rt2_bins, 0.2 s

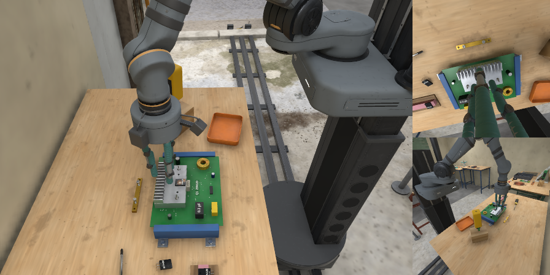R 513 259 95, 1 1 -100, 50 -87 0, 36. Base. Camera 418 735 657, -1 -73 -69, -100 2 0

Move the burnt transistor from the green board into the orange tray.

0 109 128 128 128 128 128 184 128 128 128
